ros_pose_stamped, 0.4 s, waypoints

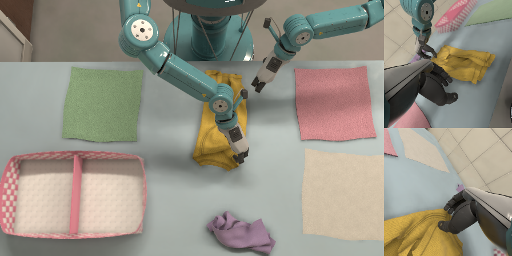R 628 64 823, 10 -4 -99, 88 47 7, 31, tips 15 24 124, 21 70 125, 4 70 125. L 400 144 855, -11 -8 -99, -89 46 6, 29, tips 15 -24 124, 21 -69 125, 4 -69 125. Base. Camera 856 -67 2042, -23 -1 -97, -1 100 0
right_pose: {position: {x: 0.6281, y: 0.0639, z: 0.8226}, orientation: {x: 0.514, y: 0.856, z: 0.011, w: 0.053}}
right_gripper: {position: 0.0308}
right_thumb: {thumb_x: 0.0153, thumb_y: 0.0240, thumb_z: 0.1239}
right_index: {index_x: 0.0210, index_y: 0.0698, index_z: 0.1253}
right_middle: {middle_x: 0.0041, middle_y: 0.0696, middle_z: 0.1251}
left_pose: {position: {x: 0.3996, y: 0.1439, z: 0.8546}, orientation: {x: 0.520, y: -0.851, z: 0.005, w: 0.067}}
left_gripper: {position: 0.0293}
left_thumb: {thumb_x: 0.0152, thumb_y: -0.0245, thumb_z: 0.1238}
left_index: {index_x: 0.0211, index_y: -0.0687, index_z: 0.1252}
left_middle: {middle_x: 0.0044, middle_y: -0.0689, middle_z: 0.1249}
base: {forward: 0.0000, left: 0.0000, turn_left: 0.000}

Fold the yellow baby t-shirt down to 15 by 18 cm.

right_pose: {position: {x: 0.6268, y: 0.0606, z: 0.8533}, orientation: {x: 0.518, y: 0.854, z: 0.008, w: 0.046}}
right_gripper: {position: 0.0297}
right_thumb: {thumb_x: 0.0153, thumb_y: 0.0241, thumb_z: 0.1239}
right_index: {index_x: 0.0213, index_y: 0.0699, index_z: 0.1254}
right_middle: {middle_x: 0.0042, middle_y: 0.0705, middle_z: 0.1257}
left_pose: {position: {x: 0.3998, y: 0.1441, z: 0.8549}, orientation: {x: 0.520, y: -0.851, z: 0.005, w: 0.067}}
left_gripper: {position: 0.0298}
left_thumb: {thumb_x: 0.0153, thumb_y: -0.0241, thumb_z: 0.1239}
left_index: {index_x: 0.0211, index_y: -0.0689, index_z: 0.1252}
left_middle: {middle_x: 0.0044, middle_y: -0.0691, middle_z: 0.1250}
